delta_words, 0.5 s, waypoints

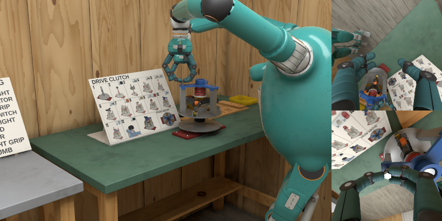R 73 367 1825, -2 100 -4, 97 2 22, 7, tips 0 -13 130, 12 12 131, -12 12 131. L 51 288 1527, -1 100 1, -100 -1 9, 50, tips 0 34 145, 12 -33 147, -12 -33 146. Base. Camera 604, 0 26 96, 100 1 0

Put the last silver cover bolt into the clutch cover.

R down 12 tipaway 0 close 7t500509495i500494497m500492496 L right 0 open 1t500500500i500500500m500500500
